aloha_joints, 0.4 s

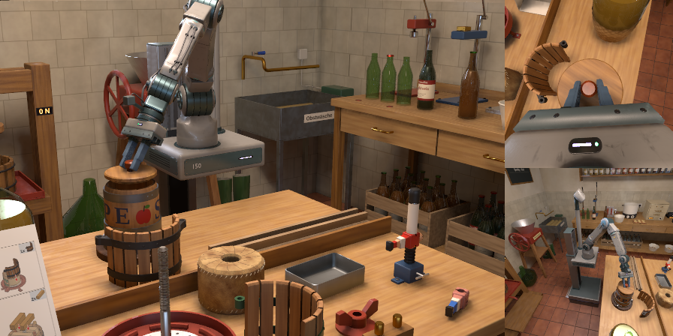R joints 16 31 -31 106 -12 16 43, 478 -438 241, 19 -56 -81, -95 -32 0, 29. Torso joints 543. Base. Camera 1958 -1068 681, -79 54 -27, 57 82 0
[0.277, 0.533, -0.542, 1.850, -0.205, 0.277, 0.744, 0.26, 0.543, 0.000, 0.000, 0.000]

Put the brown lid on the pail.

[0.281, 0.536, -0.540, 1.848, -0.205, 0.276, 0.743, 0.00, 0.543, 0.000, 0.000, 0.000]
